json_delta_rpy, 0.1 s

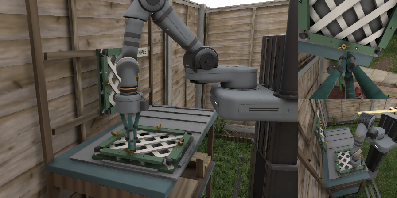R 461 149 98, -3 1 -100, -76 -65 2, 2. Base. Camera 298 1010 476, 11 -97 -22, -99 -11 -1

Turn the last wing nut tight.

{"arm": {"position": {"x": 1.6, "y": 0.2, "z": 0.5}, "rotation": {"roll": 0.1, "pitch": -0.3, "yaw": 3.6}, "grip": 0.00}}
